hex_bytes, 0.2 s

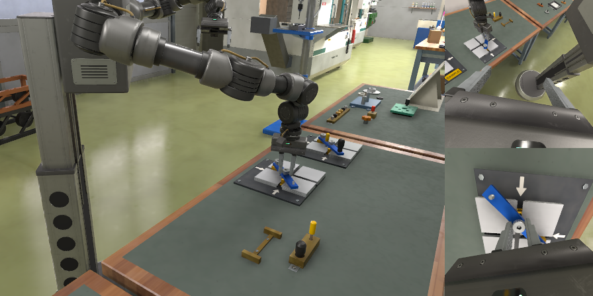R 236 550 1106, 0 100 0, -96 0 27, 25. L -28 200 1530, -1 63 -78, -100 -1 1, 110. Base. Camera 610, 2 40 92, 100 -4 0

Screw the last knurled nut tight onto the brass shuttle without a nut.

8008008008008028CCCBC800800800800800800000800800800
